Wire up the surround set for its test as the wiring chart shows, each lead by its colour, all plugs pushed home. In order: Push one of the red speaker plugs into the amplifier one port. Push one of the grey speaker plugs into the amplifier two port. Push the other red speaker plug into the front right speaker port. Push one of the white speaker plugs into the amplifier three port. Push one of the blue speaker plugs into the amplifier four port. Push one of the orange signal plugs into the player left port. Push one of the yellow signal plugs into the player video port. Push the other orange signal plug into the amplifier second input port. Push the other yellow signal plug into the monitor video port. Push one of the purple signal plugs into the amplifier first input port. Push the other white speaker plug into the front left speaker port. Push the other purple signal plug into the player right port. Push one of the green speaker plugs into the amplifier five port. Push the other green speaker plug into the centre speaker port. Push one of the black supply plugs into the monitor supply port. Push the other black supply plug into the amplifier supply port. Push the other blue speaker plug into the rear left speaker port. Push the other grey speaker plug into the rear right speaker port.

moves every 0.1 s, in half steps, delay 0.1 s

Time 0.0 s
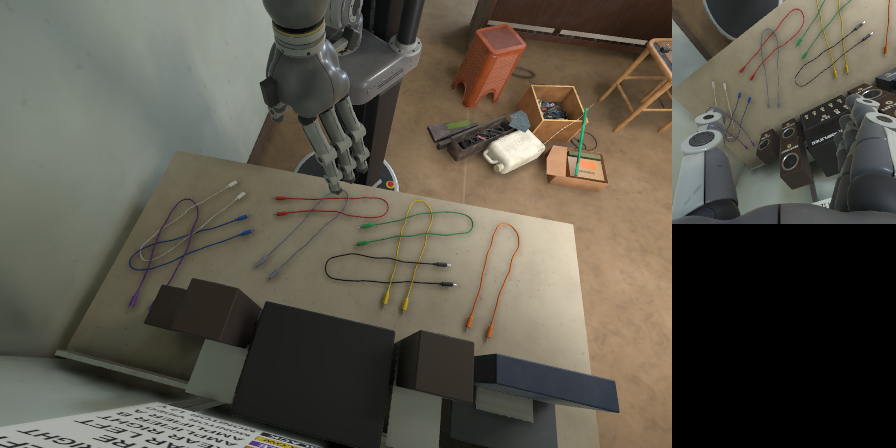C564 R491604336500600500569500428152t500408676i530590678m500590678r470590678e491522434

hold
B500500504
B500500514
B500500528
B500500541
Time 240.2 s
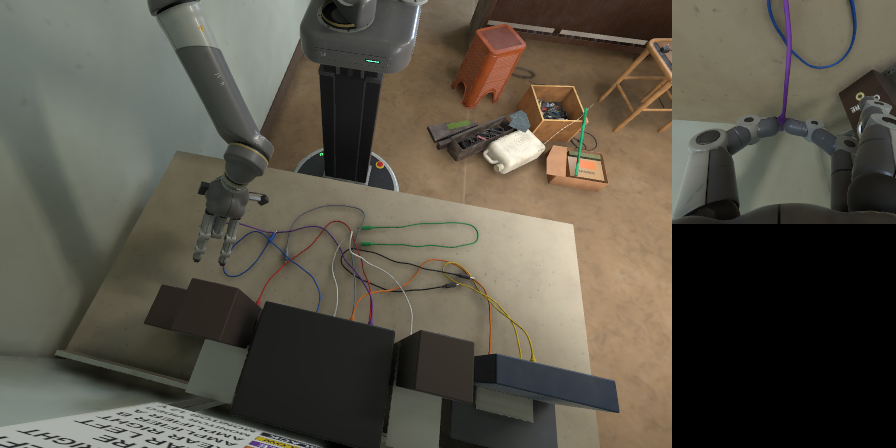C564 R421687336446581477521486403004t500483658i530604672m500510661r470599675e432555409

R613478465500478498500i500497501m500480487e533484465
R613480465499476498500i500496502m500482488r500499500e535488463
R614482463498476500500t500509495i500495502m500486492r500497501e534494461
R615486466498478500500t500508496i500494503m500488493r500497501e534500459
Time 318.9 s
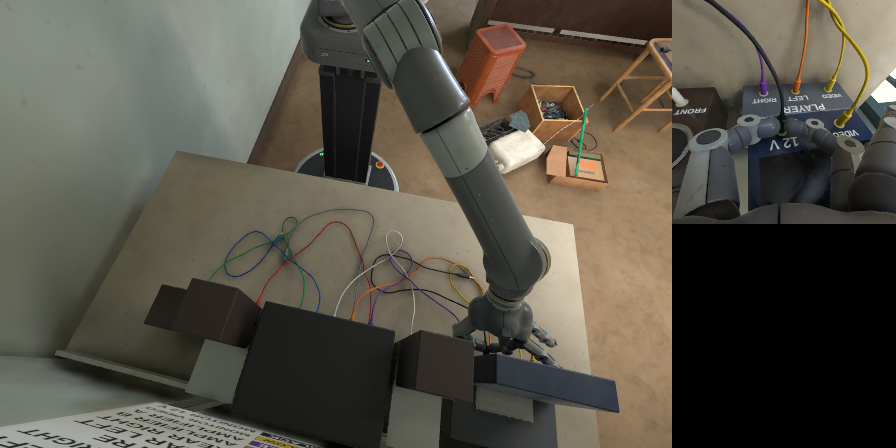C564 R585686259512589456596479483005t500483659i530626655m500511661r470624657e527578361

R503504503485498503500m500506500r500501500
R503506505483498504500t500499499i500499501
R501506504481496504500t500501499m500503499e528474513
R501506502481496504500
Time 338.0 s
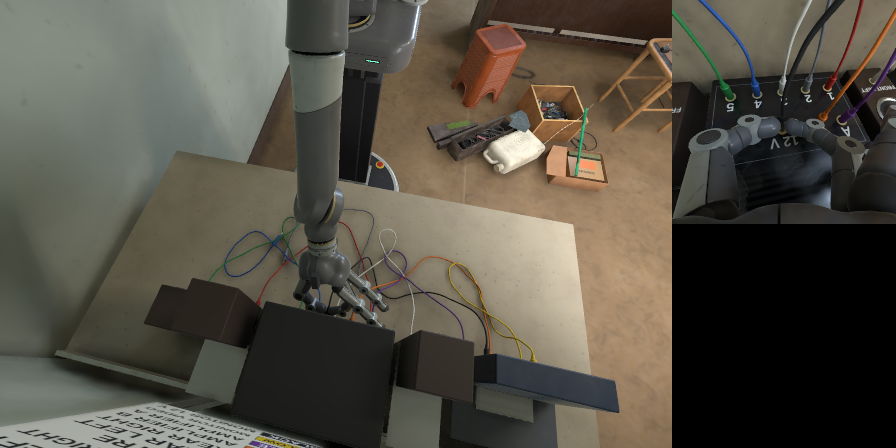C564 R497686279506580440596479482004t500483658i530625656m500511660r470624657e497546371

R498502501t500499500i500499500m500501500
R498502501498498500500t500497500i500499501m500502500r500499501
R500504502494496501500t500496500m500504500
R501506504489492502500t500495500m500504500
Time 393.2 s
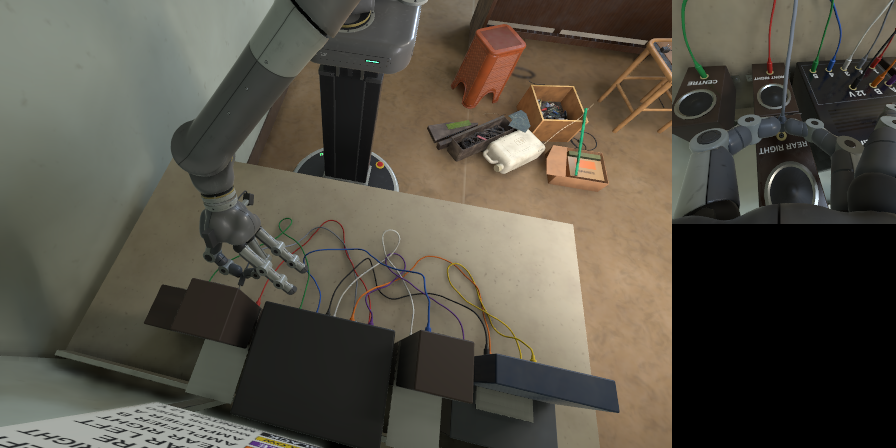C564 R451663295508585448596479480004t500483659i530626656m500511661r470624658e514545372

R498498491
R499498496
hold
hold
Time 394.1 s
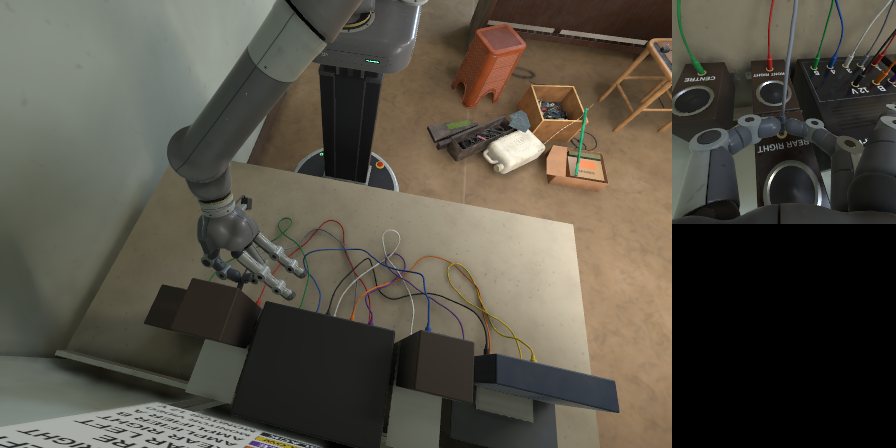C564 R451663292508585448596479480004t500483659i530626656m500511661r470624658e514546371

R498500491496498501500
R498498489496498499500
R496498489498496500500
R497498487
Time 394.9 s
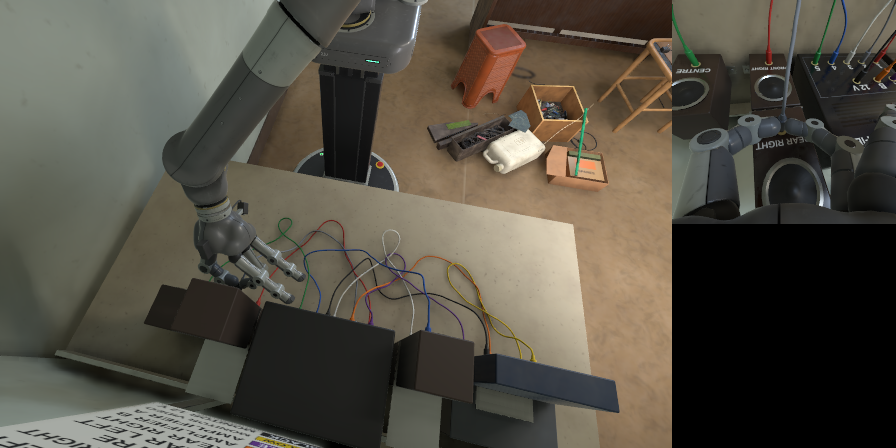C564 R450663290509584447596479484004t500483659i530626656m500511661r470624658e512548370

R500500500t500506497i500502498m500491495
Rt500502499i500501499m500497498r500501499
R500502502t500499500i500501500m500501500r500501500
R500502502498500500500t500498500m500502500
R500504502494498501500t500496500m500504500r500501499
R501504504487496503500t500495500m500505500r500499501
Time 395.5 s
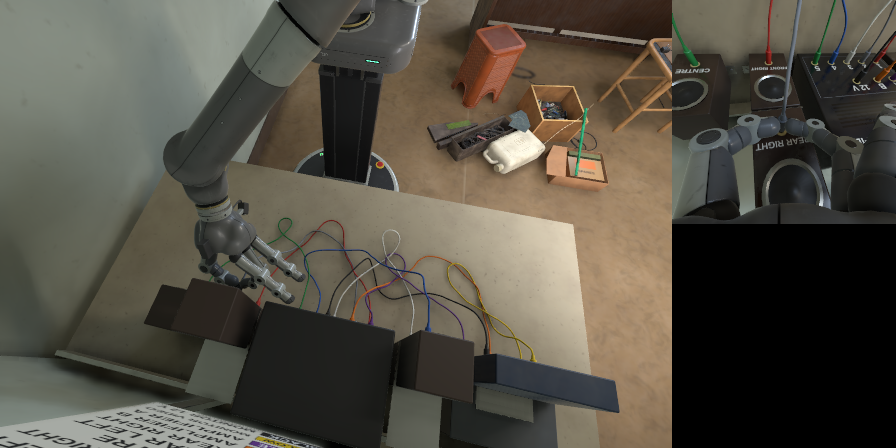C564 R450663290510583446596479484006t500482659i530624657m500512661r470623658e511547370

R501506504483494502500t500498500i500501499m500506500r500501500
R503506505483494502500t500500499m500504499
R501506502483494502500r500501499e494504499
R501506504483496502500
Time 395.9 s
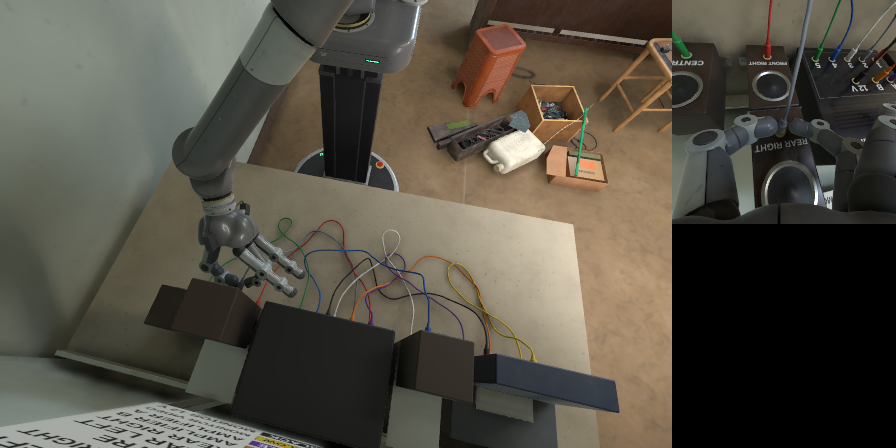C564 R451664290510577437597479491015t500480658i530623658m500517660r470624658e509547370

R501506504485496501500
R501504502490496500500r500502498
R500502502494498501500i500502498r500503497
hold
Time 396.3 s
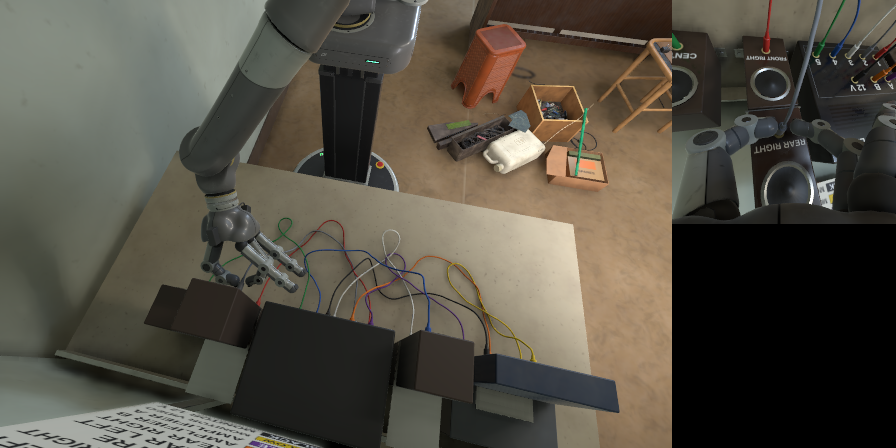C564 R451665291512570430598479495014t500480658i530623658m500518660r470622659e507548370

hold
hold
Rt500504500i500502498m500496500r500502498
Rt500505500m500495500
Rm500495500
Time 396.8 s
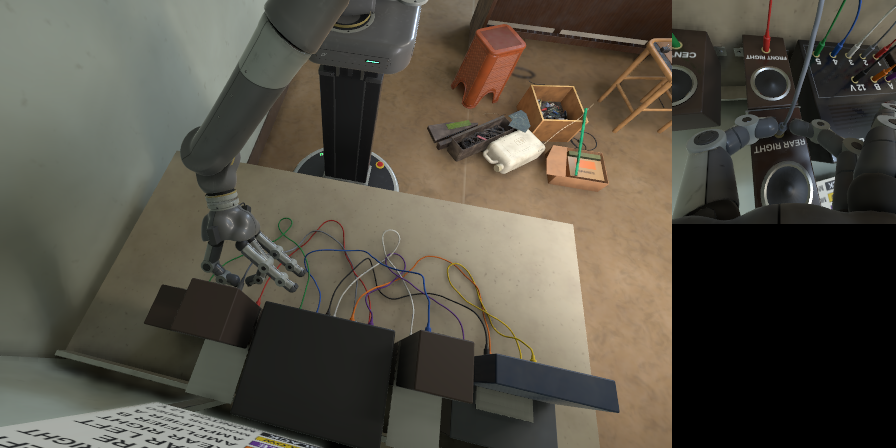C564 R451665291512570429598479496011t500481658i530622659m500516660r470622660e507548370

Rt500504500m500495500r500503497
Rt500501499m500497498
Rt500505496i500499500m500490494r500500499
Rt500509493i500496503m500484489r500497503
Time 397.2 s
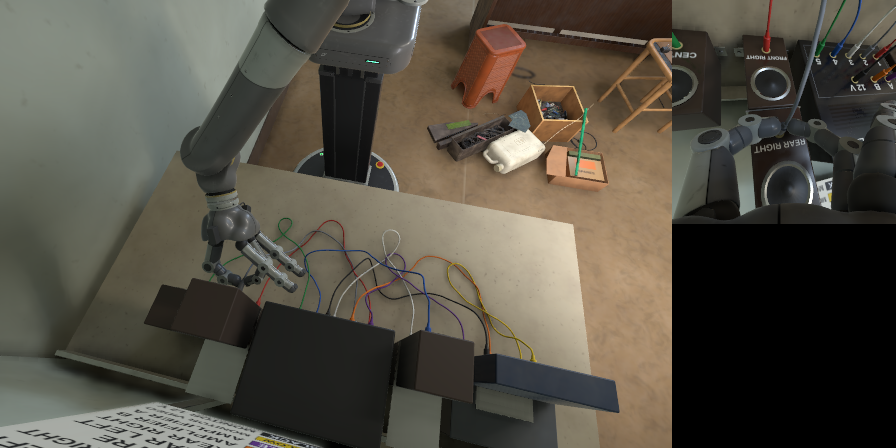C564 R451665291512570429598479496006t500484658i530622660m500513660r470621660e507548370

Rt500513492i500493506m500480487r500494505
Rt500514492i500494505m500479488r500494505
Ri500495503r500493505
Ri500496503m500479487r500494504
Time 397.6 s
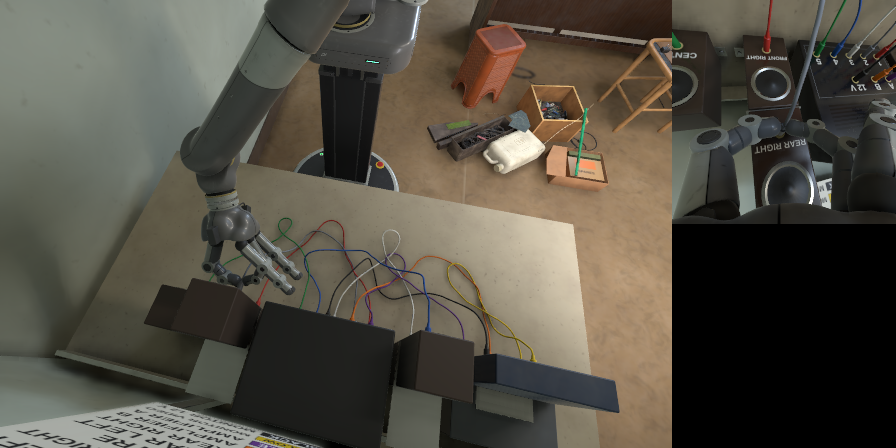C564 R451665291511570430598479495004t500484658i530613667m500511659r470614666e507548370

Rt500515491i500497502r500495503
Rr500495503
Rr500494504
Rm500479487r500494504
Ri500499501
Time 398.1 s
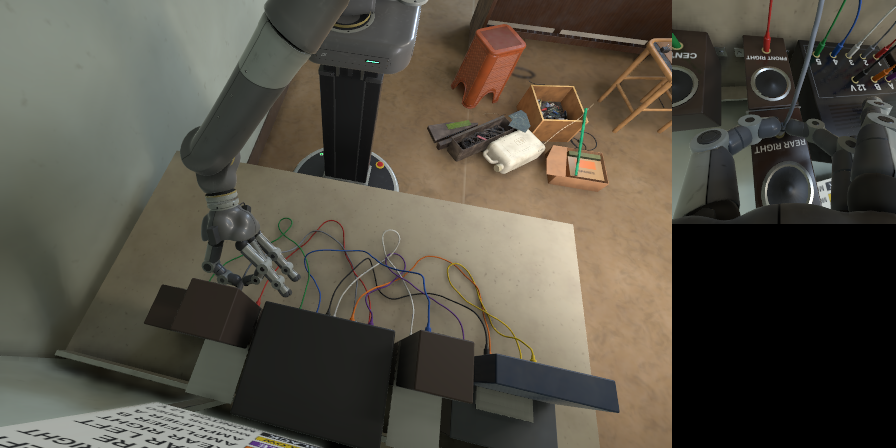C564 R451665291511570430598479495004t500484658i530608670m500511659r470606671e507548370

R501498496r500499500
R501498494
R500498490i500500499r500501499
R499496485r500497501
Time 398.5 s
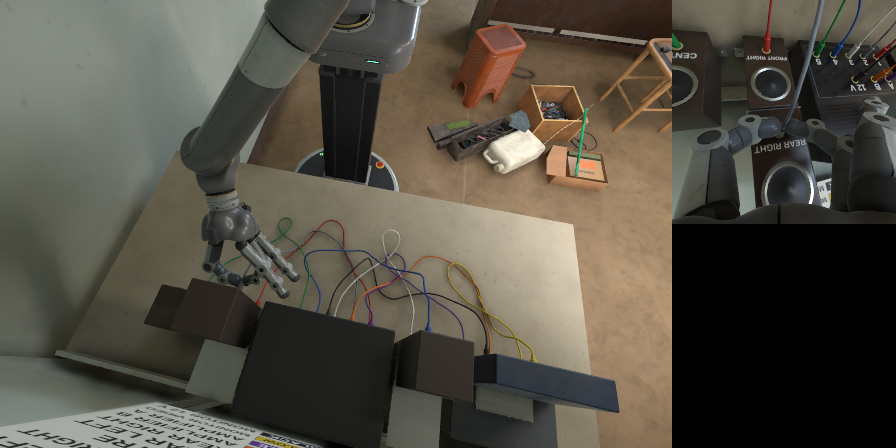C564 R451665291511570430598479495004t500484658i530606671m500511660r470602673e507548370

R498496483
R497496479t500515491r500496502
R497496479i500505497r500496502
R498496481
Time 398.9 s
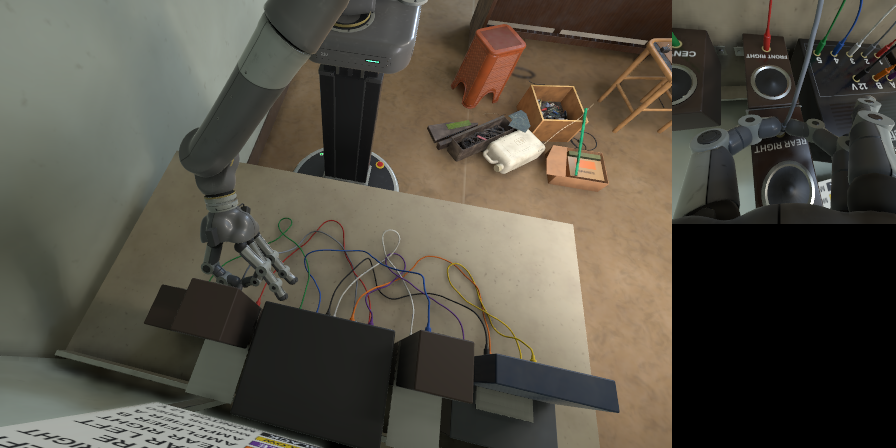C564 R450665290511570430598479495004t500484658i530602674m500511659r470599674e507549369

hold
Rr500498501
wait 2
Rt500513492i500502498m500481488r500502499
R499496487t500505496i500509494m500492494r500513492
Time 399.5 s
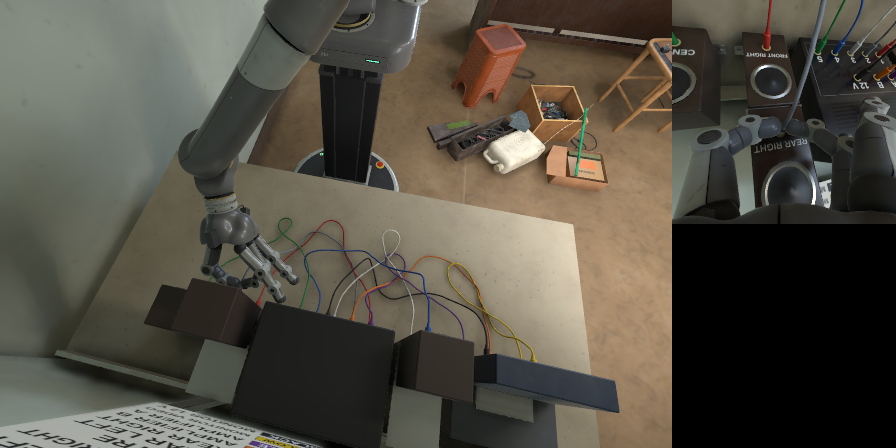C564 R450665289511570430598479495004t500484658i530607671m500511659r470596676e507549369

R498498491t500496499i500510493m500505499r500517490
R499498498t500492500i500518485m500510501r500522486
R499498504500500500500t500491501i500513489m500511502r500516489
R502496511i500508493m500509502r500513490
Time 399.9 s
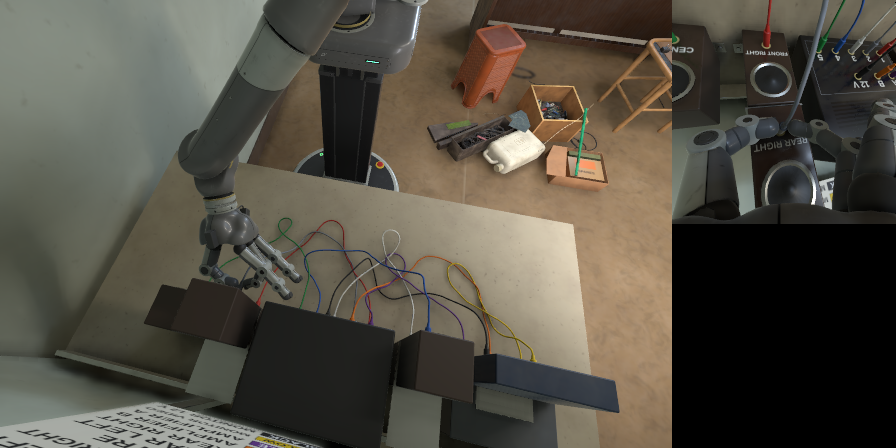C564 R450665289511570429598479495014t500480657i530618662m500517659r470616664e507548369

R503486515t500497501i500504497m500503501
R505476522
R508466537t500501500m500499500
R512464554504500501500e522456528
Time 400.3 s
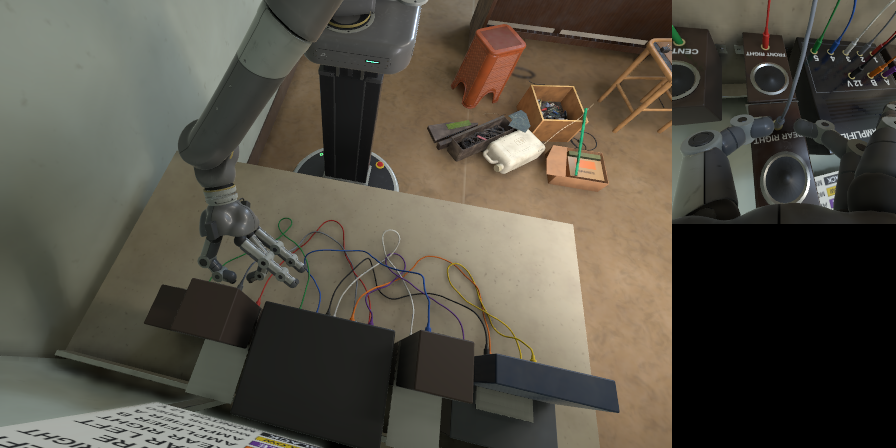C564 R451661293511570430598479495024t500475658i530625657m500522660r470625657e508545371

R517466574509502504500e539450536
R522474589517506508500e553446544
R527482601526510512500e572446550
R528490605535512517500e584454555
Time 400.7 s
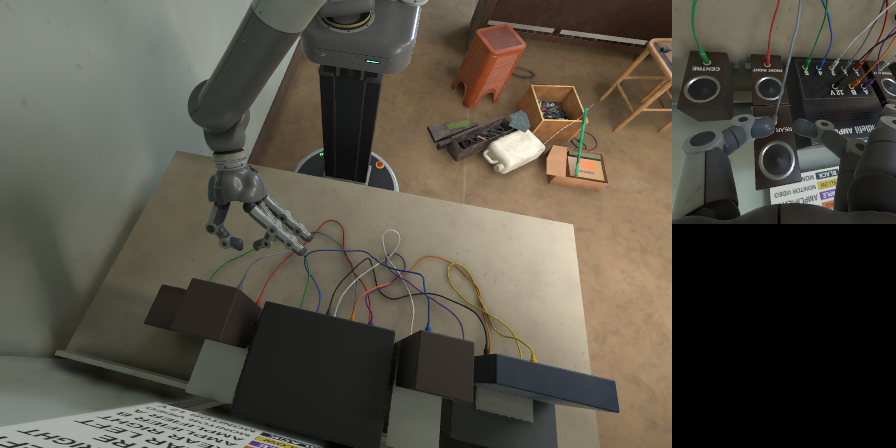C564 R455654311506576436598485490022t500476658i530625657m500522660r470625657e515534379

R525496594538514515500e579466550
R519500574532514512500e565480540
R511500548520510509500
R504500526513506505500
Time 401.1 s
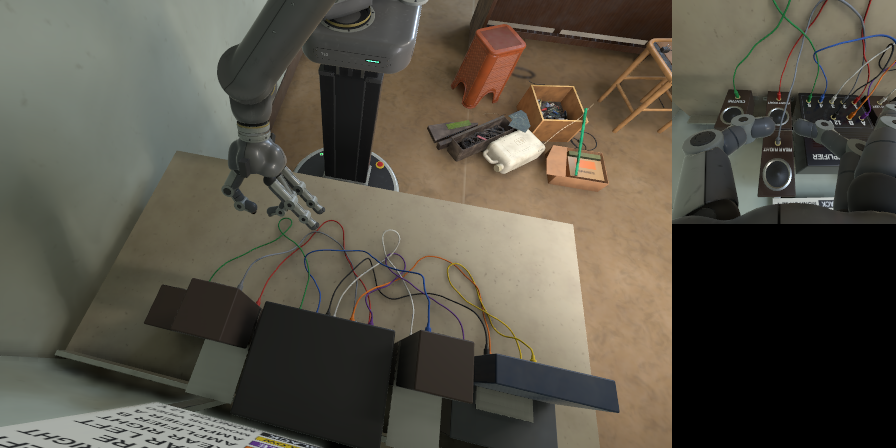C564 R460654330493589455598498480022t500476658i530625657m500522660r470625657e531526390

hold
hold
hold
R500500502
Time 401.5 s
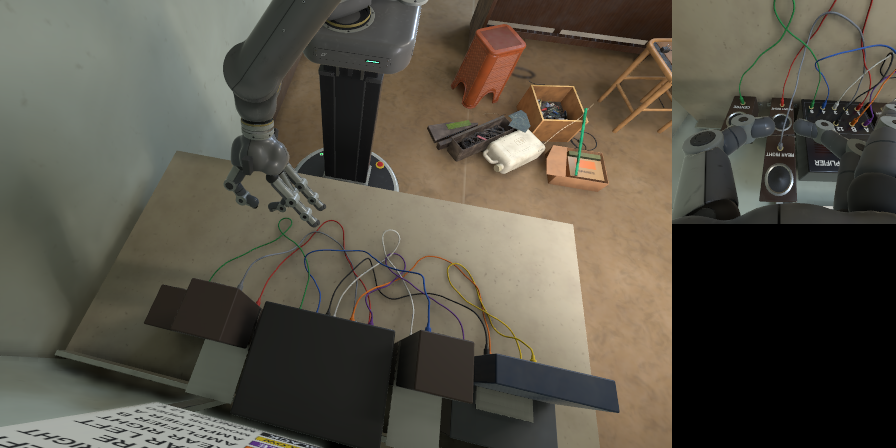C564 R460654332491591459597500478022t500476658i530625657m500522660r470625657e534526392

hold
hold
hold
hold
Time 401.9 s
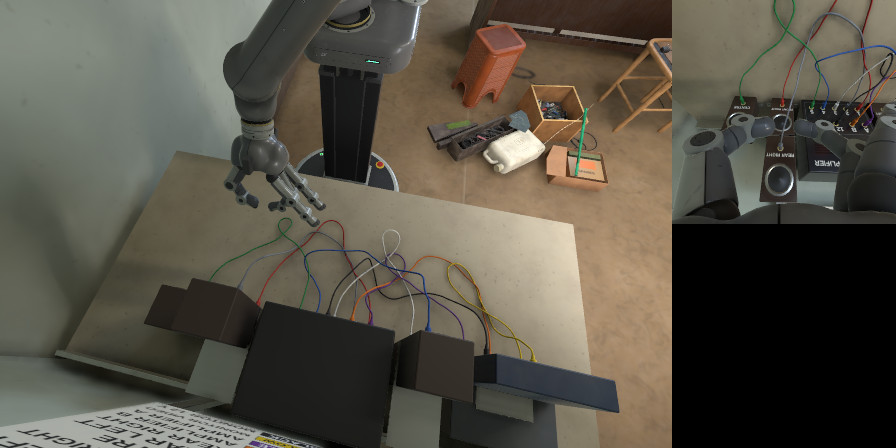C564 R460654332491591459597500478022t500476658i530625657m500522660r470625657e534526392

hold
hold
hold
hold
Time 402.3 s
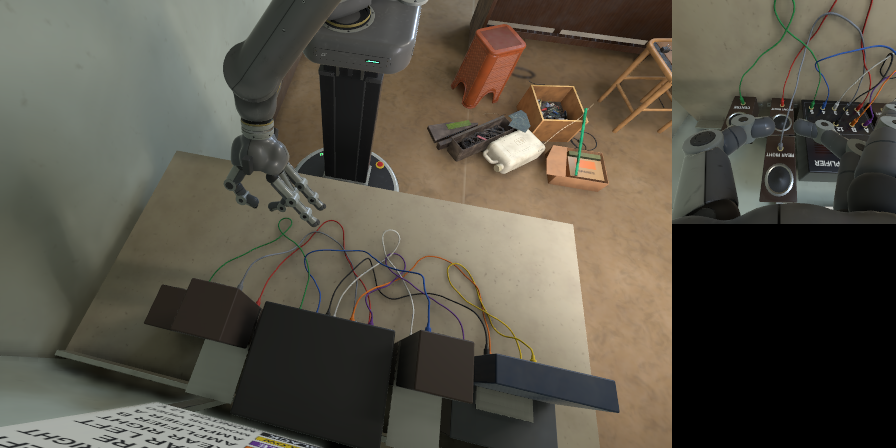C564 R460654332491591459597500478022t500476658i530625657m500522660r470625657e534526392

done
